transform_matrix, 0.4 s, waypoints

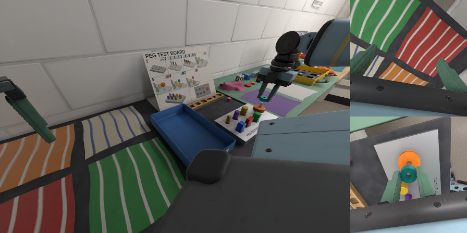R 153 -695 114, 1 0 -100, -94 35 -1, 28. L 432 -2 239, 0 0 -100, 0 100 0, 110. Base. Head -54 37. Camera 198 -71 371, 46 -65 -60, -81 -58 0
right matrix: -0.353 -0.935 0.013 0.153 -0.936 0.353 -0.004 -0.695 -0.001 -0.014 -1.000 0.114; gripper: 0.028
left matrix: -1.000 -0.001 -0.001 0.432 -0.001 1.000 -0.001 -0.002 0.001 -0.001 -1.000 0.239; gripper: 0.110
base: 0.000 0.000 0.000
head: -0.951 0.649

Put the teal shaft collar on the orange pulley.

right matrix: -0.353 -0.936 0.012 0.152 -0.936 0.353 -0.004 -0.694 0.000 -0.013 -1.000 0.109; gripper: 0.001
left matrix: -1.000 -0.001 0.000 0.432 -0.001 1.000 0.000 -0.002 0.000 0.000 -1.000 0.239
head: -0.949 0.650
